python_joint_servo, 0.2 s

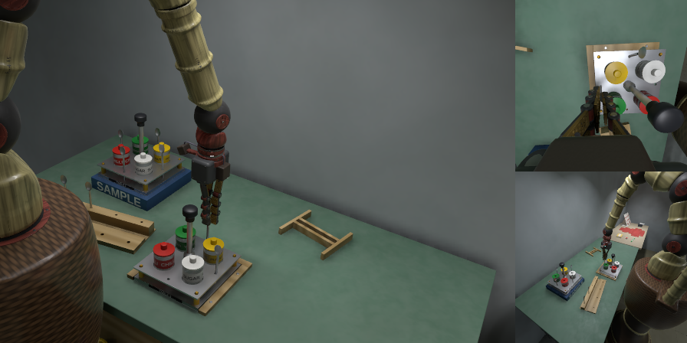R joints 11 17 44 97 -1 21 69, 497 -94 130, -1 -1 -100, -98 -18 1, 3. Torso joints 387. Base. Camera -297 -838 896, 69 52 -50, 64 -77 8
arm.servo_j([0.197, 0.305, 0.772, 1.694, -0.014, 0.371, 1.210])
arm.gripper.move(0.003)
torso.move(0.387)
base.move(0.000, 0.000, 0.000)

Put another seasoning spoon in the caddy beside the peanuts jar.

arm.servo_j([0.198, 0.312, 0.776, 1.691, -0.015, 0.363, 1.210])
arm.gripper.move(0.013)
